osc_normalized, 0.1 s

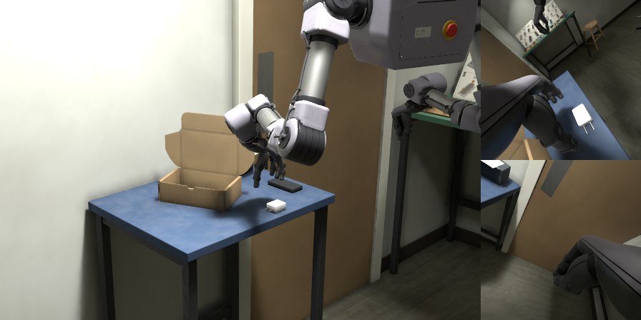R 313 -290 139, 2 -6 -100, 100 4 1, 0, tips 14 39 124, 21 48 125, 5 49 125, -11 51 122, -29 52 109. L 267 248 99, 1 0 -100, -28 96 0, 80, tips 14 1 125, 25 -94 126, 5 -94 125, -15 -94 122, -38 -94 107. Base. Camera -1322 1207 796, 83 -45 -33, -48 -88 0

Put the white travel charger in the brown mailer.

[0.000, 0.000, 0.000, 0.000, 0.000, 0.000, 1.00, 0.000, 0.000, 0.000, 0.000, 0.000, 0.000, 0.000, 0.000, 0.000, 0.000, 0.000, 0.000, 0.000, 0.000, 0.000, -0.005, -0.016, -0.001, 0.005, -0.003, -0.016, -0.67, 0.000, 0.000, 0.000, 0.000, 0.000, 0.000, 0.000, 0.000, 0.000, 0.000, 0.000, 0.000, 0.000, 0.000, 0.000, 0.000, 0.000, 0.000]
